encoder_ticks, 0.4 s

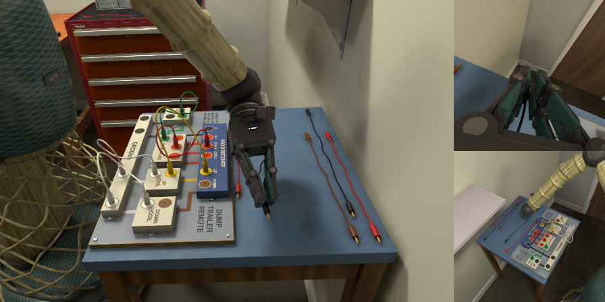R joints 128 10 26 105 81 80 146, 800 -256 92, 35 -79 -50, -91 -41 -1, 10. Torso joints 512. Camera 850 -690 493, -21 79 -58, 97 23 -3
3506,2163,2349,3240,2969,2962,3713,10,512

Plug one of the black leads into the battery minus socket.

3627,2298,2445,3362,3078,2879,3567,0,512
